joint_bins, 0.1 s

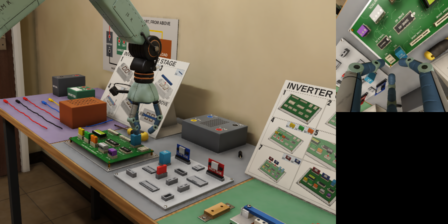R joints -7 37 88 -1 47 -9, 536 73 89, -1 0 -100, 95 30 -1, 37, tips 0 -27 145, 23 12 146, -23 12 146. Torso joints 268. Base. Camera -107 -766 451, 64 72 -28, 75 -65 5

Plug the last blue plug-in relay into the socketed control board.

133 128 129 127 128 91 73 128 128 128 128 128 128 128 128 128 128 128 128 128
